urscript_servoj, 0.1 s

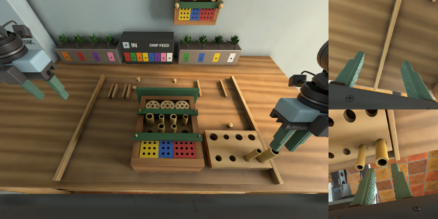R joints 143 68 -106 131 116 -96 64, 321 -290 129, -29 1 -96, -2 -100 0, 27. L joints 145 63 -104 113 104 -93 49, 455 319 165, 1 -1 -100, -1 -100 1, 61. Torso joints 383. Base. Head 0 53. Camera 197 0 437, 60 0 -80, 0 -100 0
servoj([2.4943, 1.1814, -1.8542, 2.2875, 2.0279, -1.6834, 1.1097]) # right
rq_move(193) # right
servoj([2.5253, 1.0926, -1.8165, 1.9718, 1.8215, -1.6277, 0.8511]) # left
rq_move(114) # left
set_torso([0.383])
set_base([0.000, 0.000, 0.0000])
set_head([-0.0002, 0.9244])

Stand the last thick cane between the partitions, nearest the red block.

servoj([2.4940, 1.1832, -1.8535, 2.2879, 2.0272, -1.6831, 1.1081]) # right
servoj([2.5253, 1.0919, -1.8167, 1.9723, 1.8214, -1.6281, 0.8520]) # left
set_base([0.000, 0.000, 0.0001])
